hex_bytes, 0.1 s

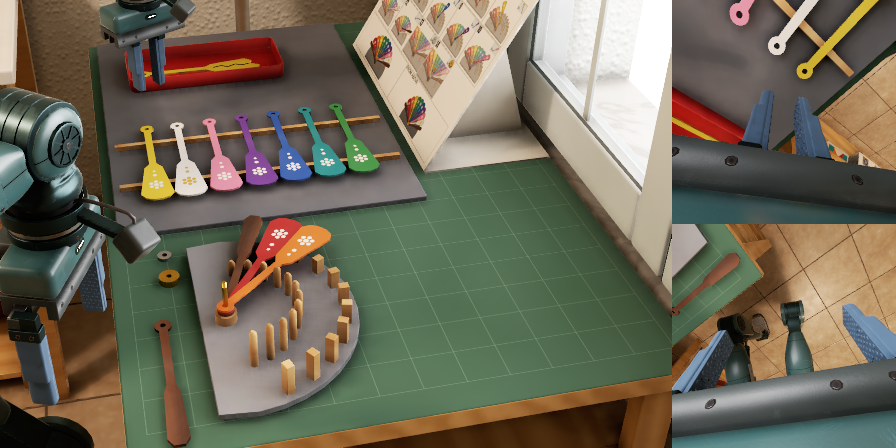R -228 610 685, 0 100 0, -15 0 -99, 110. L -272 719 1387, 0 100 1, -76 0 -65, 22. Base. Camera 808, 0 58 82, 100 0 0

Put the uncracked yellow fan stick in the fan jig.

8008008008008008000008738568067F17FE8DCCD5800800800
